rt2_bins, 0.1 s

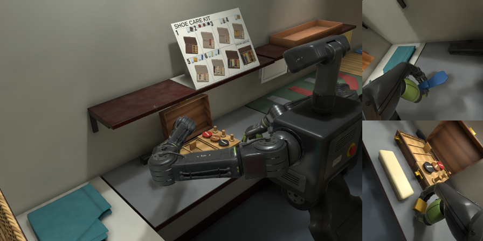R 413 -171 23, 3 -5 -100, 86 52 0, 31, tips 15 23 124, 24 69 125, 6 69 125, -10 41 57, -22 41 52. L 522 273 87, 1 0 -100, -60 -80 0, 19, tips 14 -30 124, 24 -64 125, 5 -64 126, -10 -43 56, -22 -42 51. Base. Camera -416 883 913, 70 -53 -48, -64 -77 -6

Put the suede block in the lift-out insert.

0 128 129 133 128 127 130 213 128 128 128 128 128 128 128 128 128 128 129 127 128 128 128 128 128 128 128 128 128 244 128 128 128 128 128 128 128 128 128 128 128 128 128 128 128 128 128 128
